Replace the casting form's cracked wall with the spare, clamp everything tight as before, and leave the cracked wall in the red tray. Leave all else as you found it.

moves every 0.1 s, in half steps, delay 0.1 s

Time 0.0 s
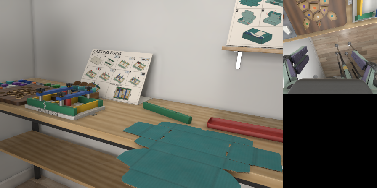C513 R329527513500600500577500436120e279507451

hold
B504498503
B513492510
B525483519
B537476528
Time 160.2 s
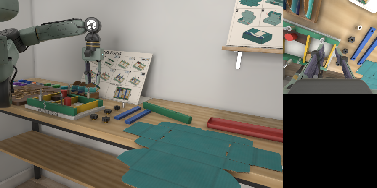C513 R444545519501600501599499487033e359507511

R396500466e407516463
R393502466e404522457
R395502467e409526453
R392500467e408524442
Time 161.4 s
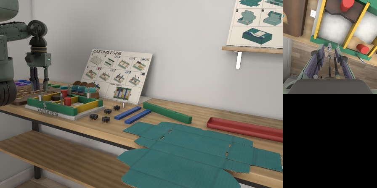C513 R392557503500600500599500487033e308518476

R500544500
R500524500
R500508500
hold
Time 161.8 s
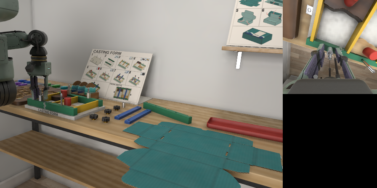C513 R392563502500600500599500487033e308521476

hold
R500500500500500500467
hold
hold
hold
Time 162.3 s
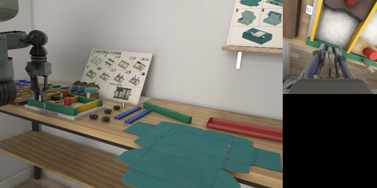C513 R392563502500600500599500487019e308521476

hold
hold
hold
hold
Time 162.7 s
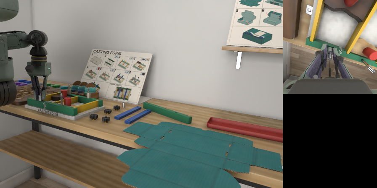C513 R392563502501600500599499487015e308521477

R500488500
R500470500
R500452500
R500444500
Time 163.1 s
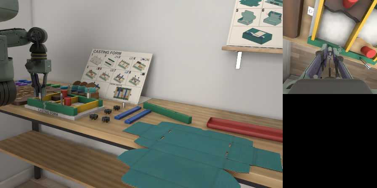C513 R392559503500600500599500487015e308520477

R503440500e510466497
R507442500e514462499
R530452497e528458514
R566468490e549450535
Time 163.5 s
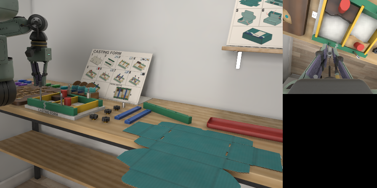C513 R393546502501600500599499487015e310513476

R595482486e570448555
R609492485e584470577
R612500485e593482583
R612502485e600494582
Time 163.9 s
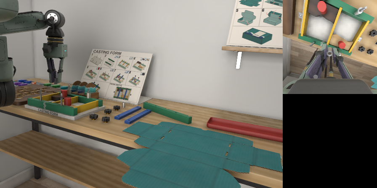C513 R414543500500600500599500487015e324504488

R615502483e609492573
R615504483e616504570
R613508484e618504559
R615516486e621520556
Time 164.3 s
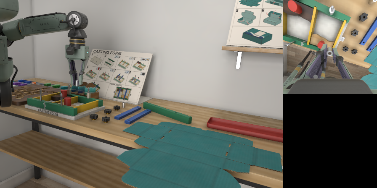C513 R441543496500600500599500487015e354502507

R611524484e616516540
R611532484
R609534485e613518522
R610536486e616532520
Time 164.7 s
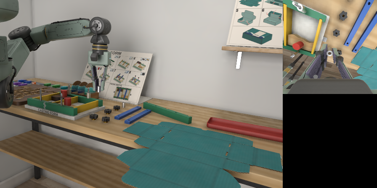C513 R461548493500600500599500487015e372504513

R610538486e613530510
R612538485502500499500e609520498
R609534485e604514488
R608534486e599516482
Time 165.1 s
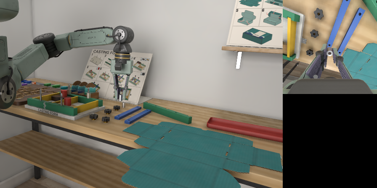C513 R485555490499600500599501487015e396509515

R608536486e597520476
R610538486e598524470
R594546489e582526473
R567558492e559532482
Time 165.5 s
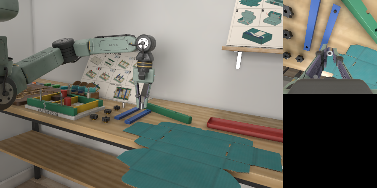C513 R510564486499600500599501487015e423514508

R536558498e529530495
R514548502e510524503
R502530503e499514506
hold
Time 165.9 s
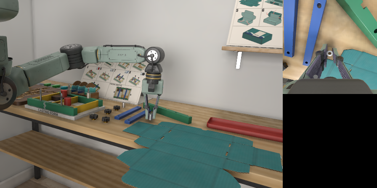C513 R514574486500600500599500487015e427519508

R498504501
hold
hold
R500502500500500500522
hold
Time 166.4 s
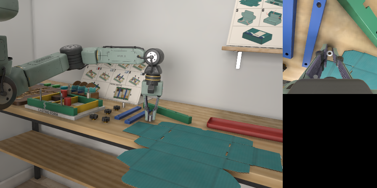C513 R514574486500600500599500487015e427519508

hold
hold
hold
hold
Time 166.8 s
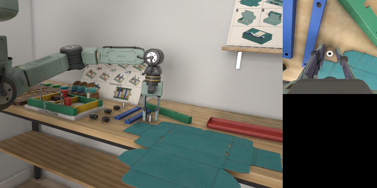C513 R514574486500600500599500487037e427519508

R500488500
R498468501
R483454501500498500500
R455448504500494500500
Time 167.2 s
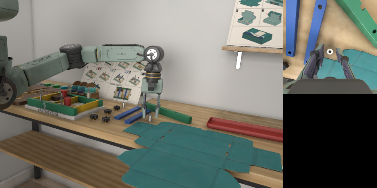C513 R514570486500600500599500487037e426518507

R427454510500486500500e435466520
R408462512498480501500e415466524
R396468512498472501500e403468524
R396472512498466501500e402474520
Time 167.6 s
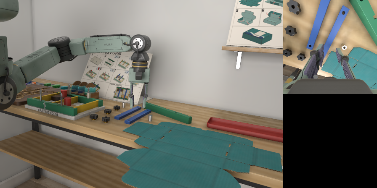C513 R498561488501600500600499498037e413512511

R393472511500462503500e402490520
R396470512500462503500e406506519
R396470512498462501500
R394470513498460501500
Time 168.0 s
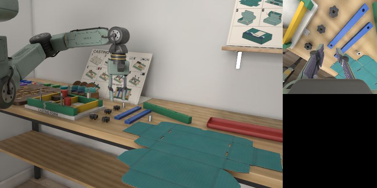C513 R476555490501600501597499525037e393509515

R394470513500460503500
R393472511500458503500
R391472512498458501500
R393474511498460501500e390490468
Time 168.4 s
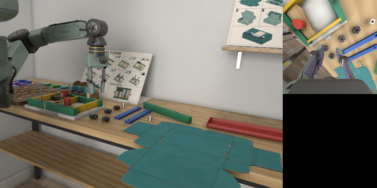C513 R453549492501600501585499552037e370507514

R391480512498460501500e390494461
R391488512500460503500e386490446
R391496512500462503500e388498439
R390498514498462501500e392512437
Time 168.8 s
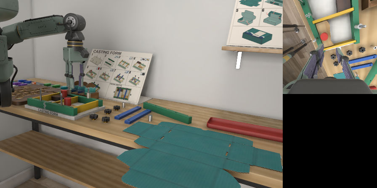C513 R427545495501600501564499577037e340505501

R394500513498468501500e400526441
R394504513498476501500e403522428
R412514509498482501500e422522434
R436526506e444518447
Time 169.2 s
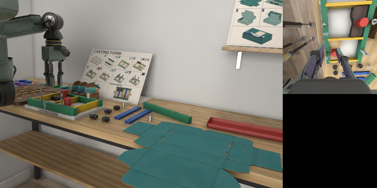C513 R408546497501600500550499587037e324509491

R465548504500494503500e464502457
R487568502e479500473
R498576501e488516494
R500578500e489530506
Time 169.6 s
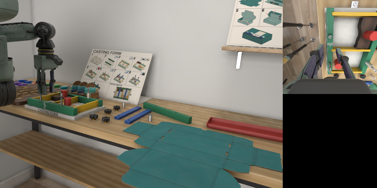C513 R402559498500600500546500589037e314513482

R500564500e492526506
R500542500
R500522500
R500508500
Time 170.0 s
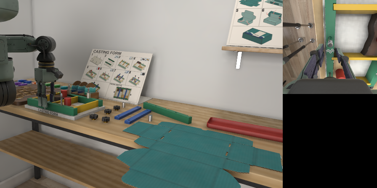C513 R402569498500600500546500589037e313517483

R500502500
hold
hold
R500500500500500500463
hold
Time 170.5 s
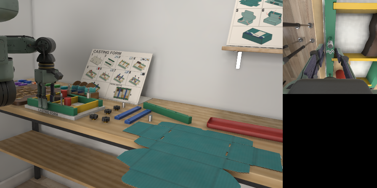C513 R402569498500600500546500589037e313517483

hold
hold
hold
hold
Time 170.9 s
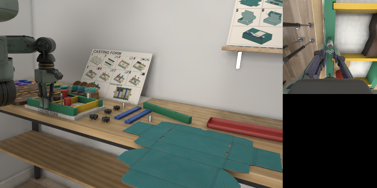C513 R402569498500600500546500589022e313517483

hold
hold
R500494500
R500484500
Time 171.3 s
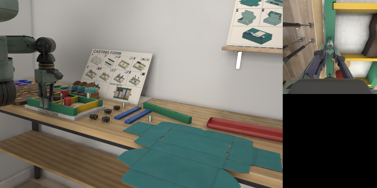C513 R402569498500600500546500589021e313517483

R500474500
R500470500
R500462500
R500450500
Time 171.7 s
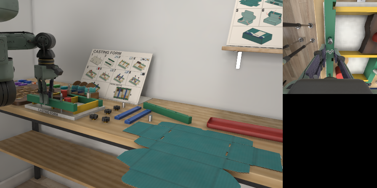C513 R402563498500600500546500589021e314515482

R500438500
R500434500
R502438499
R502446499
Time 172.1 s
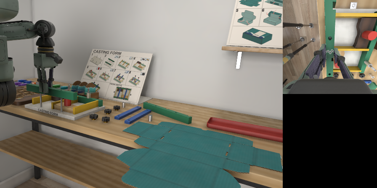C513 R402550498500600500546500589021e315509481

R500464500
hold
R500496500
hold
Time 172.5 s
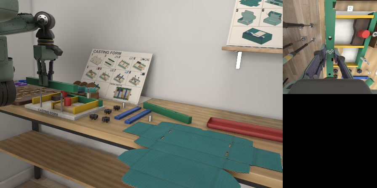C513 R402545497500600500546500589021e316507481

hold
B500499500
B500496500
B500491500
B500485500
B500480500
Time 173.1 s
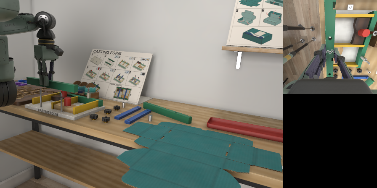C513 R404545496500600500546500589021e319507479

B500476500
B500473500
B500469500
B500466500
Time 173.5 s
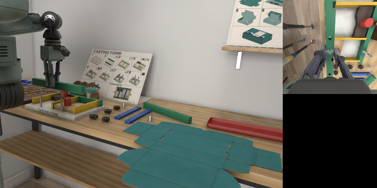C513 R413545492500600500546500589021e329507474

B500463500
B500460500
B500458500
B500456500
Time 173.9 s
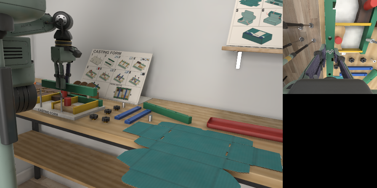C513 R425545485500600500546500589021e340507469

B500456500
B500455501
B500456501
B500457500
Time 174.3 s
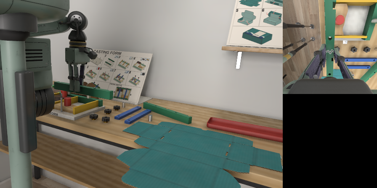C513 R442545477500600500546500589021e357507460

B500459500
B500460500
B500463500
B500465500
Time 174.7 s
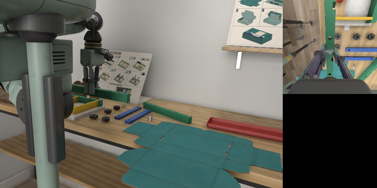C513 R460545468500600500546500589021e376507450

B500469500
B500473500
B500478500
B500481500
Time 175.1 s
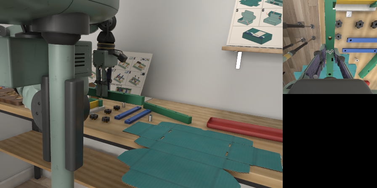C513 R471545462499600500546500589021e387507445

B500486500
B500491500
B500496500
hold
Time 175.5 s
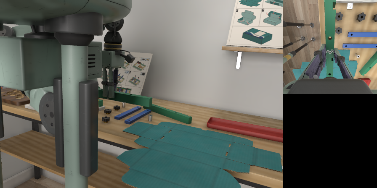C513 R476545459500600500546500589021e390507443

hold
R521500501
R550504502
R581506504
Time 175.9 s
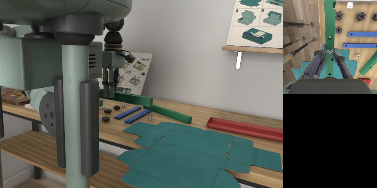C513 R477545460500600500546500589021e391507444

R599508505
R612508505e598482576
R615508506e604494574
R616508507500498497500e610504572
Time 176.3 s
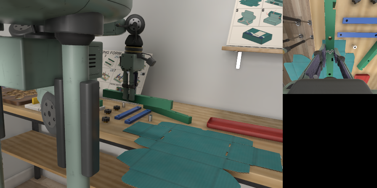C513 R496547461499600500546501589021e408500456

R613508507e611510564
R616510504
R613510507e614512541
R616508507e617524539
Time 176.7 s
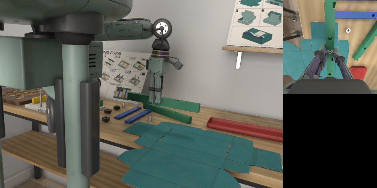C513 R524549462499600500545501589021e438501471

R615510506500498497500
R615510506
R615508506
R613508507
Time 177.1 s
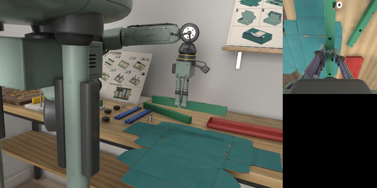C513 R548551464499600500544501590021e462503475

R615510506
R613510507502498499500e608512480
R616510507e609512472
R616508507e609518465
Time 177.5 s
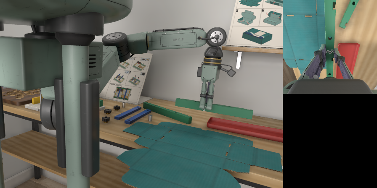C513 R572553465499600500544501590021e486506471

R615510506e610524456
R613512507e610528446
R613514507500498497500e613532434
R599518508e602532430
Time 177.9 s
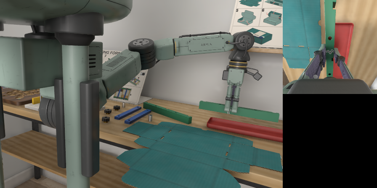C513 R593555467499600499543501590021e505510463

R580524507e587532429
R545530503
R517532502
R502520503
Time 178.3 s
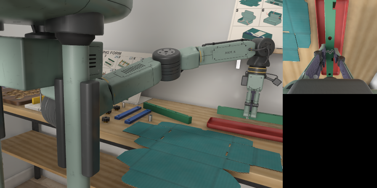C513 R610560467499600499543501590021e523517450

R500508503
R500500500
hold
R498500501
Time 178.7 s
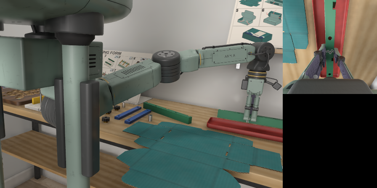C513 R610563468500600500543500590021e523518451

R494510505
R486522508
R488534507
R492538503
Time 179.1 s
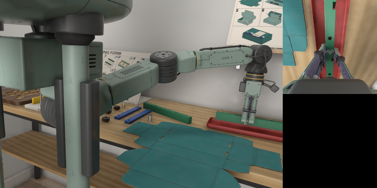C513 R608567469500600500543500590021e520520455

R497534500
R500522500
R500510500
hold
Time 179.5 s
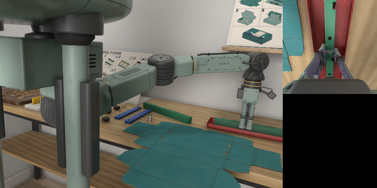C513 R608572469500600500543500590021e519522457

hold
R500504500500502500521
hold
hold
hold
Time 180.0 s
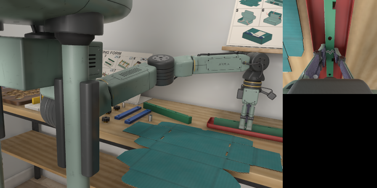C513 R608573469500600500543500590030e519522457

hold
hold
R500488500
R500466500
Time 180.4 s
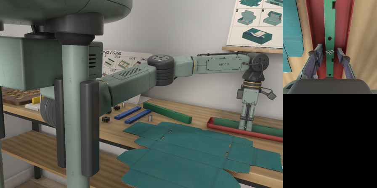C513 R608573469500600500543500590043e519522457

R498448501500506500500e503472485
R494442505500518500500
R484454512500538500500
R471476522500558500500
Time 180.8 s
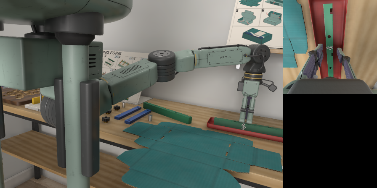C513 R607562470500600500552500586043e519517455

R474494522500554500500
R485500514500530500500
hold
hold
